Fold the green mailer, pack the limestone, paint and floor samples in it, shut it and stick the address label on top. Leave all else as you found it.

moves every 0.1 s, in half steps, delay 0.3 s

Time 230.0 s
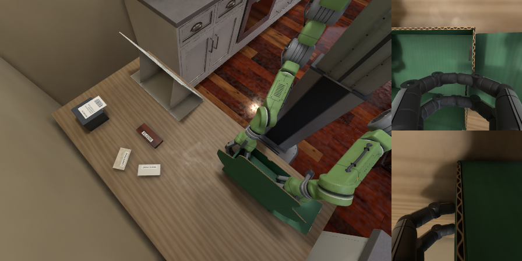C566 R548701306458579454576503436005t520493629i518513629m482511632r482491631e608632398 L590689268481598507571519432000t518505629i518495630m482494627r482505626e661624310

hold
hold
R511546506487510500500
R511542506490510497500
R511538506492512493500t499512490i500473480
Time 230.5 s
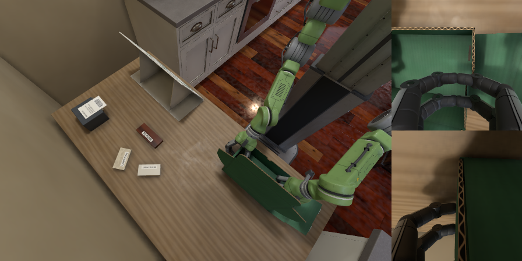C566 R547700305455576452576504435004t520494628i518514630m482512633r482492631e609632399 L590689268481598507571518432000t518505629i518495630m482494626r482505626e661624310

R511530508494514494500
R511524508496510500500
R509518509501506503500
R504514509506504501500
R505512507505504498500
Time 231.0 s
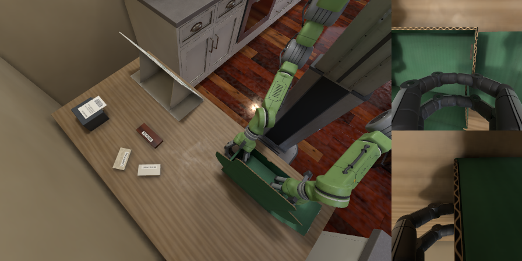C566 R548702305462581456574498433004t519492629i518512630m482511632r482491630e608632398 L589690268482598508571518432000t518505629i518495630m482495627r482506626e660624310

R505510507504502500500
hold
R503510506503502499500
hold
hold
